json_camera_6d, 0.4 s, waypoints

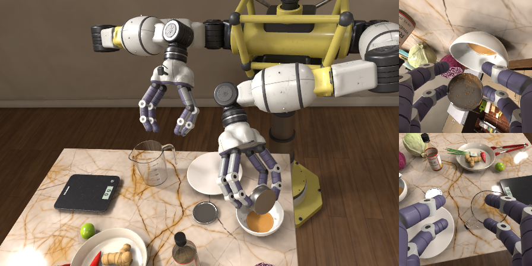R -116 -19 1117, -12 99 -2, -95 -11 30, 83, tips 29 -54 234, 29 54 235, -29 54 235, -29 -54 234. L 172 199 970, 22 95 -21, 87 -9 49, 67, tips 29 46 235, 29 -47 234, -29 -50 235, -29 51 235. Camera 1851, -12 -74 -66
{"right": {"position": [-0.116, -0.019, 1.117], "rotation": [-0.296, -0.053, -0.954, -0.947, -0.111, 0.300], "gripper": 0.083, "thumb": [0.029, -0.054, 0.234], "index": [0.029, 0.054, 0.235], "middle": [-0.029, 0.054, 0.235], "ring": [-0.029, -0.054, 0.234]}, "left": {"position": [0.172, 0.199, 0.970], "rotation": [-0.448, 0.293, 0.845, 0.867, -0.088, 0.490], "gripper": 0.067, "thumb": [0.029, 0.046, 0.235], "index": [0.029, -0.047, 0.234], "middle": [-0.029, -0.050, 0.235], "ring": [-0.029, 0.051, 0.235]}}

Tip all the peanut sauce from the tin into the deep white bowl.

{"right": {"position": [-0.116, -0.019, 1.117], "rotation": [-0.296, -0.053, -0.954, -0.947, -0.112, 0.300], "gripper": 0.083, "thumb": [0.030, -0.054, 0.234], "index": [0.029, 0.054, 0.235], "middle": [-0.029, 0.054, 0.235], "ring": [-0.029, -0.054, 0.234]}, "left": {"position": [0.177, 0.199, 0.958], "rotation": [-0.595, 0.072, 0.801, 0.787, -0.154, 0.598], "gripper": 0.068, "thumb": [0.029, 0.046, 0.235], "index": [0.029, -0.046, 0.235], "middle": [-0.029, 0.000, 0.218], "ring": [-0.029, 0.000, 0.218]}}
